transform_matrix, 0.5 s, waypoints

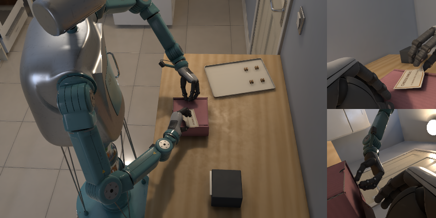R 398 -50 94, 59 47 -66, 12 75 65, 33, tips 18 21 125, 21 69 126, 4 69 125. L 426 87 80, -15 -61 -78, -72 61 -33, 5, tips 17 -37 124, 21 -56 125, 4 -57 125. Base. Camera 259 -1015 1309, 3 65 -76, 99 -11 -5
right matrix: -0.795 0.124 0.593 0.398 0.465 0.753 0.466 -0.050 -0.389 0.646 -0.657 0.094; gripper: 0.033; thumb: 0.018 0.021 0.125; index: 0.021 0.069 0.126; middle: 0.004 0.069 0.125
left matrix: -0.676 -0.721 -0.154 0.426 -0.511 0.609 -0.607 0.087 0.531 -0.331 -0.780 0.080; gripper: 0.005; thumb: 0.017 -0.037 0.124; index: 0.021 -0.056 0.125; middle: 0.004 -0.057 0.125
base: 0.000 0.000 0.000

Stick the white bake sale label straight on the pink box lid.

right matrix: -0.798 0.131 0.588 0.396 0.465 0.754 0.464 -0.053 -0.382 0.643 -0.663 0.090; gripper: 0.054; thumb: 0.024 0.003 0.125; index: 0.021 0.068 0.126; middle: 0.004 0.068 0.125
left matrix: -0.676 -0.721 -0.154 0.426 -0.513 0.610 -0.604 0.087 0.529 -0.329 -0.782 0.079; gripper: 0.007; thumb: 0.015 -0.036 0.124; index: 0.021 -0.058 0.126; middle: 0.004 -0.057 0.126
base: 0.000 0.000 -0.001
